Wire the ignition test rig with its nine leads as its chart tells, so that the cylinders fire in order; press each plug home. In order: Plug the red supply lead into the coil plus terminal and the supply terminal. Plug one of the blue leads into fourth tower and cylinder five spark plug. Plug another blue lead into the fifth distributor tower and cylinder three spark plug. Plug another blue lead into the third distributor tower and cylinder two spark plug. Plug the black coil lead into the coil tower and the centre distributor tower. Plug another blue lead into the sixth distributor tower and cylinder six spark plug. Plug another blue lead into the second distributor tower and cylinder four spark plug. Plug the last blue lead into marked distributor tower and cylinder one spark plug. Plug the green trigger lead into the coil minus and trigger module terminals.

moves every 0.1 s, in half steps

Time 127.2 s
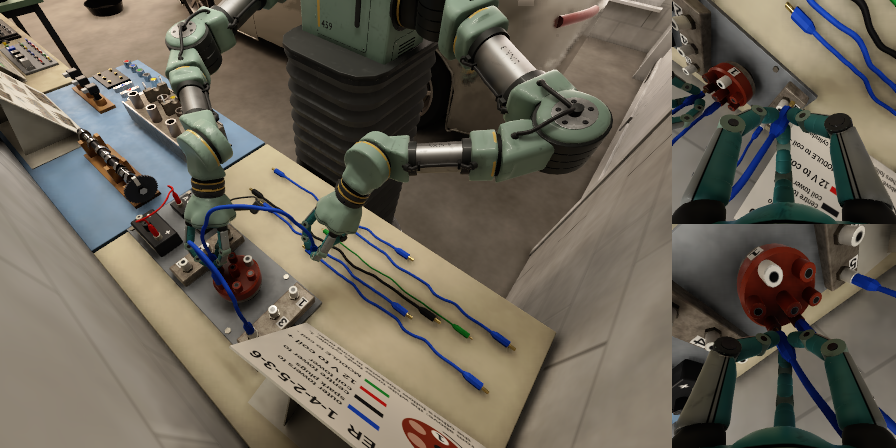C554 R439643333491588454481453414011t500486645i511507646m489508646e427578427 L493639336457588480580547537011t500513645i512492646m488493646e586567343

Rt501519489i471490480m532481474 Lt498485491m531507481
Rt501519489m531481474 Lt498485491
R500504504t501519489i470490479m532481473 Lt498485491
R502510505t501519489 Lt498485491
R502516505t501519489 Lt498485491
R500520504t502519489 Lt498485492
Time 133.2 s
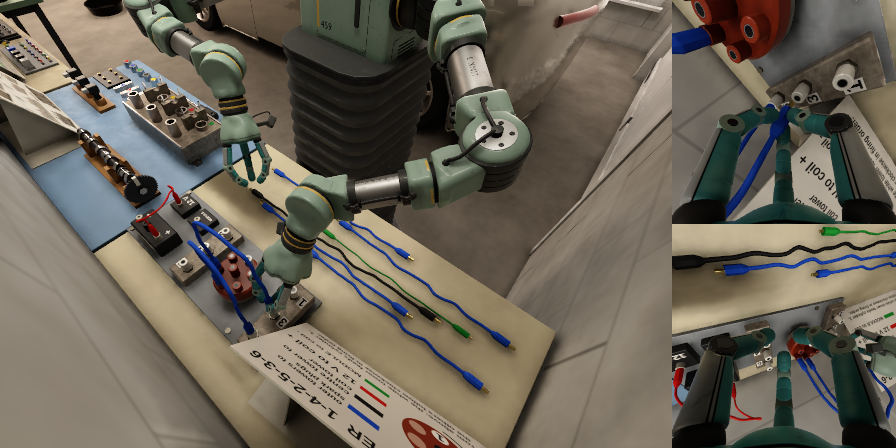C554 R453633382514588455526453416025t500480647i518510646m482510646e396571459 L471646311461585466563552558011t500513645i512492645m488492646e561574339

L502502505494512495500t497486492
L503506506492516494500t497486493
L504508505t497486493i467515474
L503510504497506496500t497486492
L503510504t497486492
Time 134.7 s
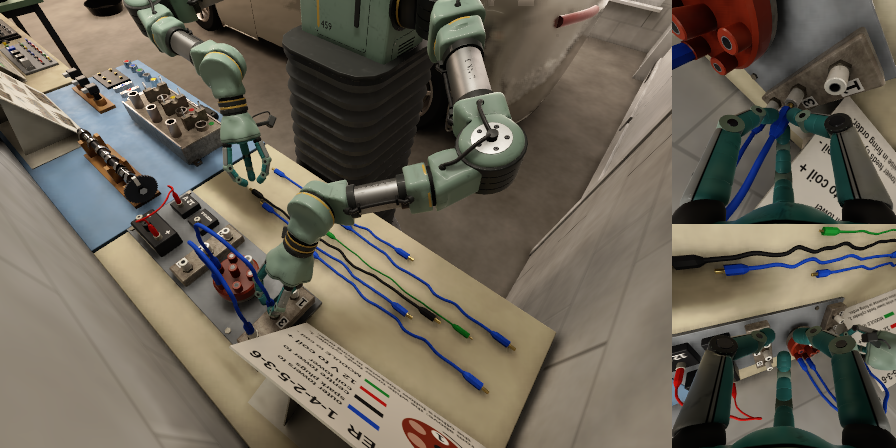C554 R453633383514588455526453416025t500480647i518510646m482510646e396571459 L472650311461586466568552551011t500512645i511491645m488492646e561576340

L500510504t497486492m532507479
L500516504t497486492m532507480
L503522504t497486492m531507480
L503520504t497486492m531507481
L503524504t497486492
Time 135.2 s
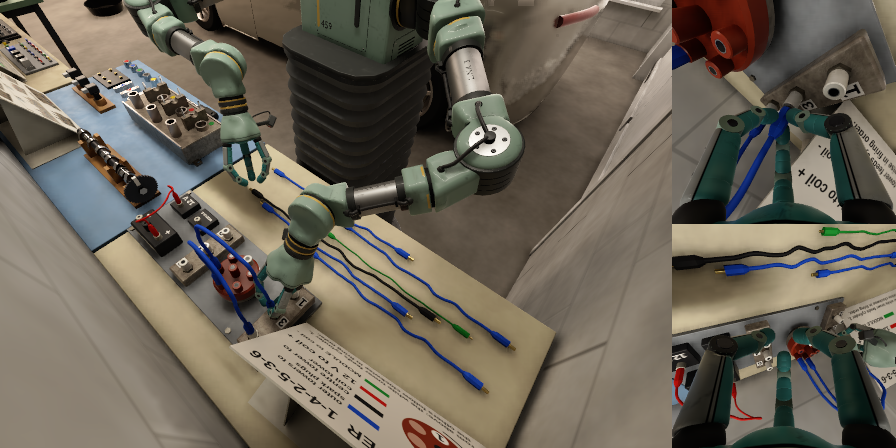C554 R453633383514588455526453416025t500480647i518510646m482510646e396571459 L472652311461585465568552551011t500511644i511490645m488491646e561577340

L503528504t497487493
L503532504t497487493m530507481e487512502
L503532504t500482489i472520478m528519478e487510502
hold
hold
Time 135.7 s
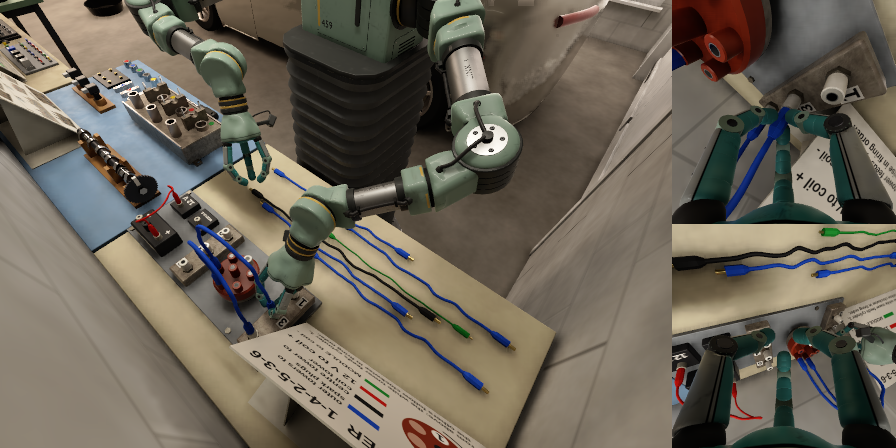C554 R453632383514588455526453416025t500480647i518510646m482510646e396571459 L472653311460585465568553551011t500510643i511490645m488492645e560577340

hold
R501504507504494502500t500496500i503502500m497502500 L503516504m528517478
R502508517504486505500 L501508503
R501510523507482508500 L501498503
R504512527507480508500 L501492503
R504510527507480508500 L503490504
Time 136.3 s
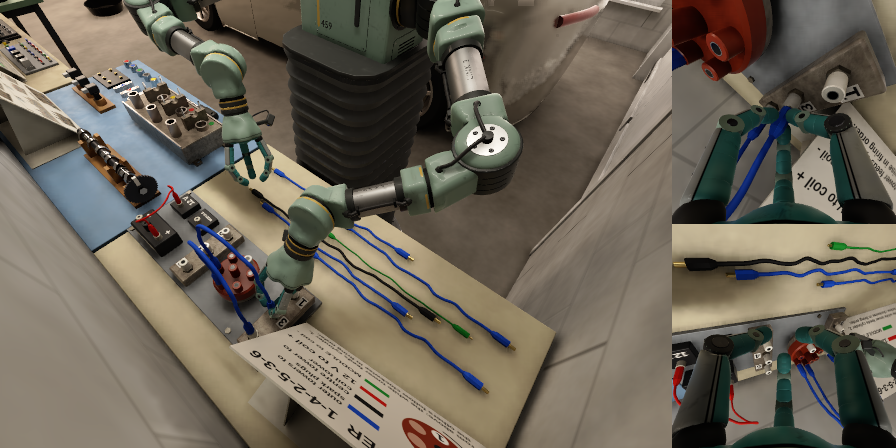C554 R453634386514590459535457417032t500476647i521512646m479512646e396571459 L472653311461586466568552551011t500512644i512491645m488493645e560576340

R506510528505478507500 L503492504
R505510530505478507500 L503498504t500480487i471517478m528515479
R505510530505478507500 L503504504t500485491i477513485m522512485
R505510530507480508500 Lt500495497i492505496m508504496
R506510528507480508500 L503500504t500501500i501500500m499500500
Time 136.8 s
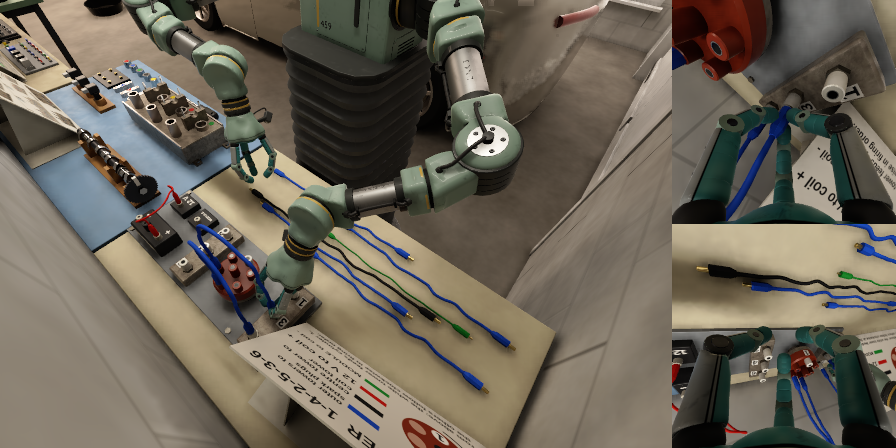C554 R454637391516593466550463422032t500476647i521512646m479512646e396570460 L472652311461586466568552551012t500512644i512491646m488493646e560576340

R504512527508480506500 L505488507t500502500i502500500m498499500
R505512525508480506500 L511470513t500503500i502499500m498499500
R504512527508480506500 L521452520
R506510528505480507500 L530442529i500500499
R505510530505480507500 L545442544
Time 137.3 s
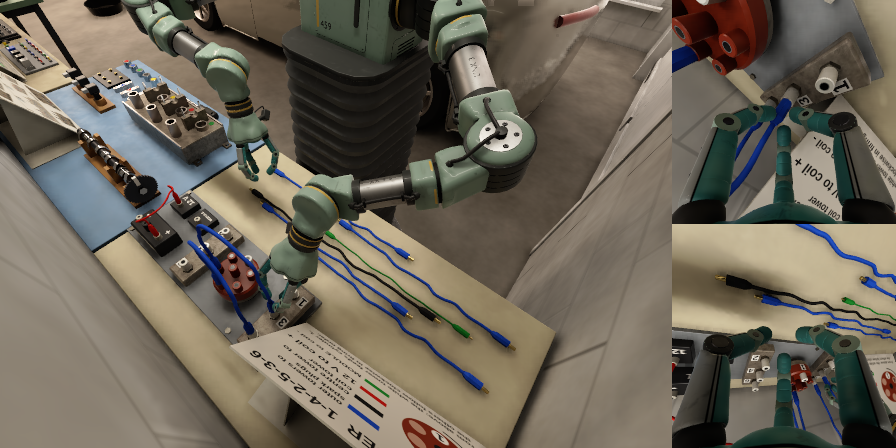C554 R455640397515595473562470428032t500476647i521512646m479512646e396569459 L475647313461586466568551552018t500516644i515490646m485491646e565573340

R505510530505478507500 L556446557t500502501i501500500m499499500
R503512529507480508500 L568454568500502500500t500503502i502500501m498499501
R504512527507480508500 L576462574499504497500t500507502i506498501m495497501
R504512527507480508500 L581476574501510494500t500515501i512494501m488493501e568478513
R504510527505480507500 L581486570502514488500t500515500i512493500m488493500
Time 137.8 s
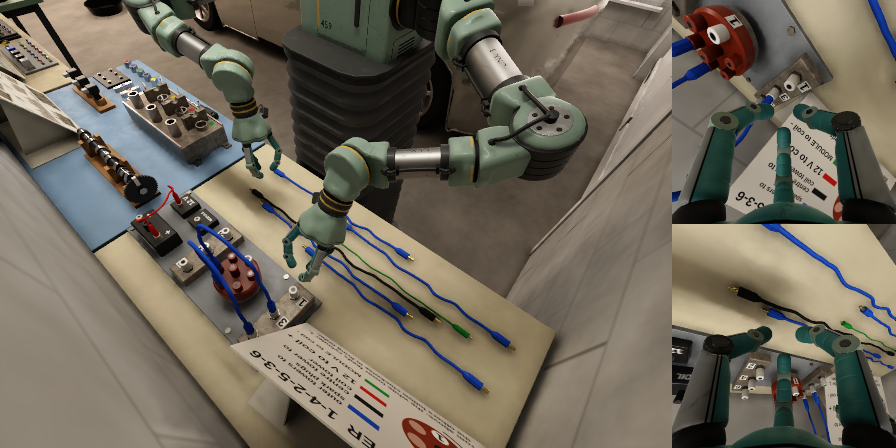C554 R456643402513597480574477437032t500476647i521512646m479512646e396569458 L489638327462586466570551550031t500524647i520488647m480488647e579569341

R503510529505480507500 L578496559504520484500t500510500i509495500
R503510529505480507500 L573504550505526478500
R503512529507478508500 L570508539504532475500
R504512527507478508500 L567512531505536473500
R504512527507480508500 L567512526504536471500
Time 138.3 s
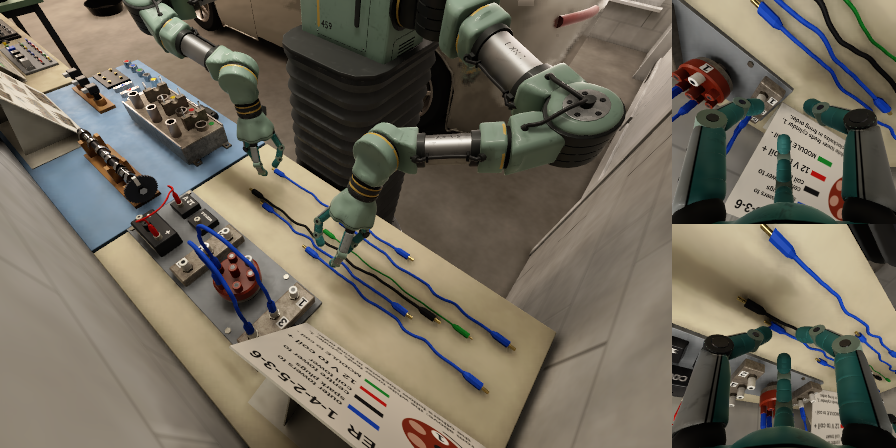C554 R456646408511598486584484448032t500476647i521512646m479512646e397569457 L505639337469592475585538536051t500534647i529483647m471483647e590565344

R504510527506480505500 L567512526504536471500
R505512530506480505500 L567512528505536469500
R505512530507480508500 L567512528506536471500
R505512530507480508500 L567512528506536471500
R504510527507480508500 L567512526504536471500
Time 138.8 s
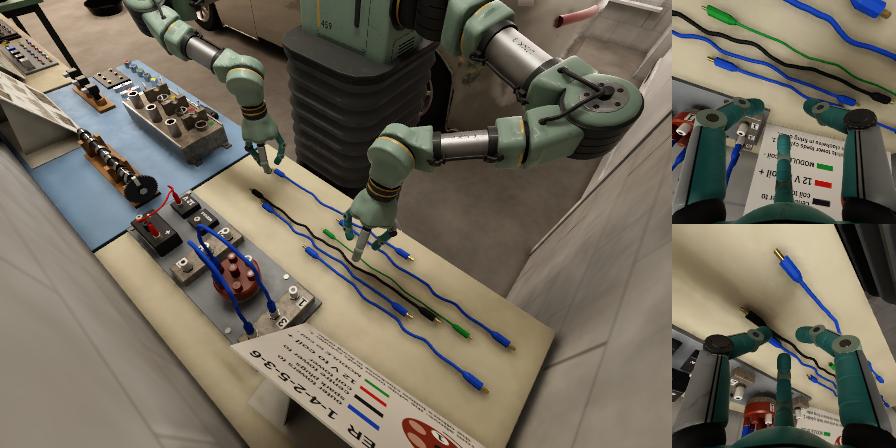C554 R457649413507599492591490461032t500476647i521512646m479512646e398569455 L519643342484598485598518513052t500534647i529483647m471483647e596563347

R504512527505480507500 L567514526504538471500
R504512527505480507500 L567514526504538471500
R505514530505482507500 L567514528504536471500
R504514531506484505500 L567512528505536469500
R504516531504484505500 L567514528505536469500
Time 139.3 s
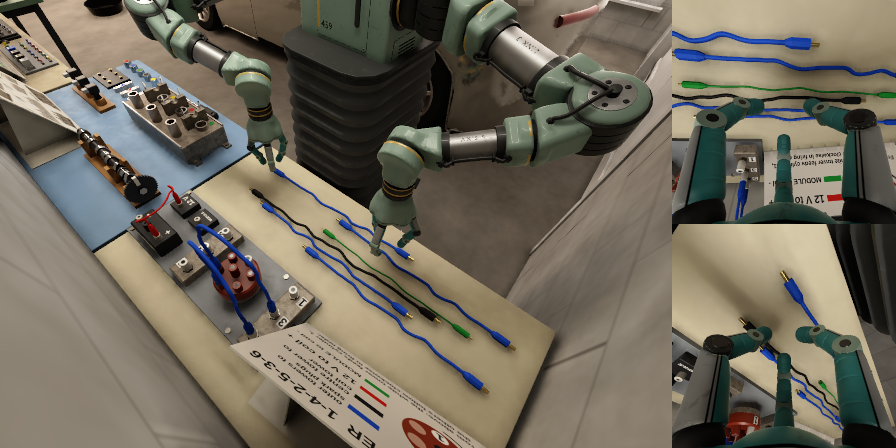C554 R458652419503600497596497473032t500476647i521512646m479512646e399570454 L534646347501599490599497486052t500534647i529483647m471483647e599563348

R504516531504486505500 L567514528504536471500
R506520532504488505500 L567518528505534473500
R505522534503492504500 L567522528503530477500
R505524534501494503500 L567532528503522481500
R503522533501494503500 L565538527502514488500
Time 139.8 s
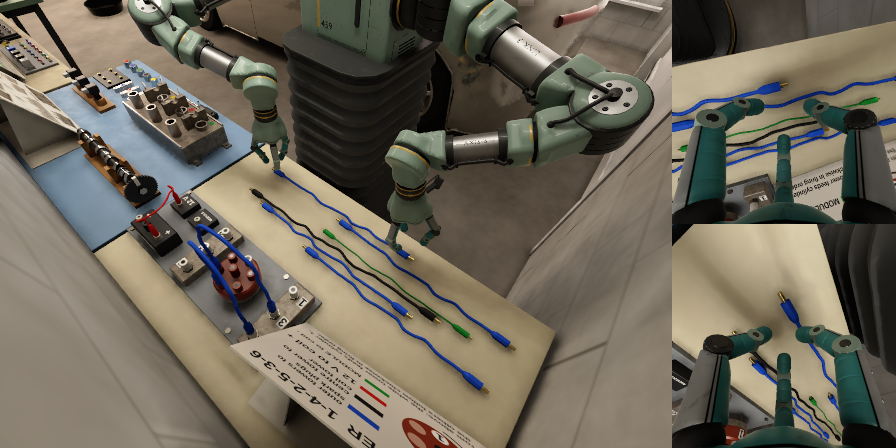C554 R459657425500600500598500481032t500476647i521512646m479512646e400573454 L549651352518598491591480463052t500534647i529483647m471483647e602564350

R503516524 L546528520501508494500
L525514513
hold
hold
L499498502
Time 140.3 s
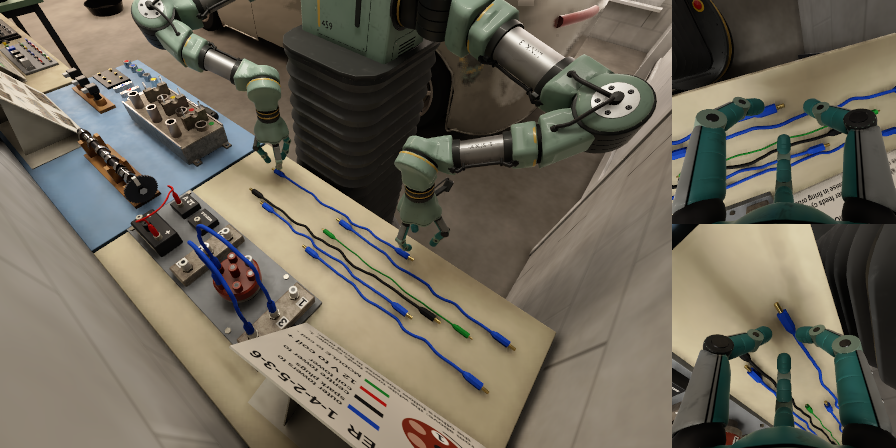C554 R459659428499600500599501483032t500476647i521512646m479512646e400575454 L555655355520598491589478460052t500534647i529483647m471483647e605566352

hold
R500508504
R499530506
R499548506501500498500
R499556506
